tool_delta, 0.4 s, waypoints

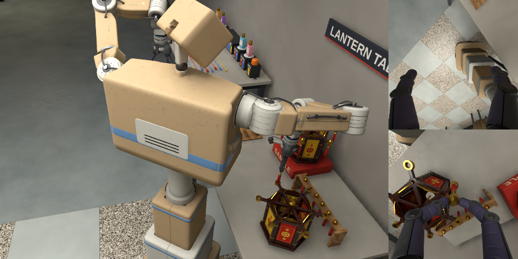R 403 950 962, -2 100 0, 44 1 90, 14, tips 0 -15 146, 0 16 146. L -132 686 1305, 0 100 0, 90 0 -44, 126, tips 0 75 146, 0 -74 147. Base. Camera 1231, 1 62 79, 100 -2 0

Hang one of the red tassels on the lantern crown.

R499501552500500500486t500515494i500479491 L500500500500500500500 B500500500
